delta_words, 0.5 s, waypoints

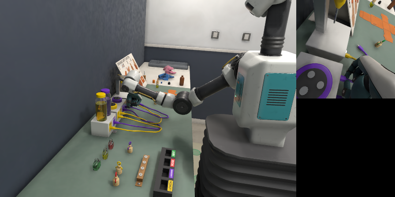R -90 541 1178, -25 95 -20, 39 29 88, 0, tips 14 40 105, 18 56 109, 6 45 63, -10 43 56, -22 42 51. Base. Camera 573, 2 37 93, 100 -5 0

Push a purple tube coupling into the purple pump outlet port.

R up 2 near 1 tipleft 1t506512492i503485491m500500500r500500500l500500500 B500500500
